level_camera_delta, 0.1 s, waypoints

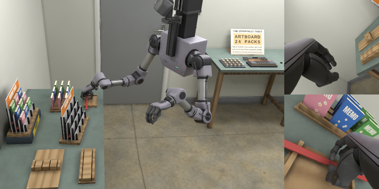R -362 1175 1919, 1 100 3, -100 1 7, 2, tips 15 33 108, 22 57 110, 5 45 65, -12 42 57, -28 39 52. L 103 896 1273, -31 80 -50, 81 51 30, 14, tips 15 -32 124, 22 -62 125, 5 -61 125, -12 -62 122, -31 -63 110. Base. Camera 1189, 3 50 87, 100 -6 0

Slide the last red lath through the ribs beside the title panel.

R500500500500500500501t500499500i500501500m500500500r500500500l500500500 L500500500500500500501t500500500i500499500m500500500r500500500l500500500 B500499500
